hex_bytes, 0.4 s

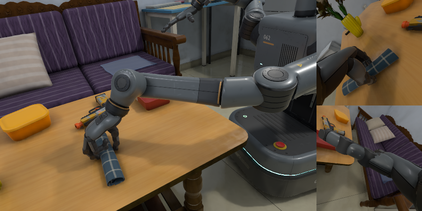R 103 215 1066, -9 100 0, -99 -9 11, 96, tips 125 9 36, 33 143 96, 6 153 101, -22 144 97. L -205 395 451, -1 100 -1, 92 1 40, 39, tips 17 -18 124, 26 -73 125, 6 -73 125, -13 -40 67. Base. Camera 862, -6 50 86, 99 11 0

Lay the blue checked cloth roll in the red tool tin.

8088078028008008000008008008008008008008008008008008008007F87FE7FE800800800B8F8047FF7FA7FD8377FA80084B801800800800800800800
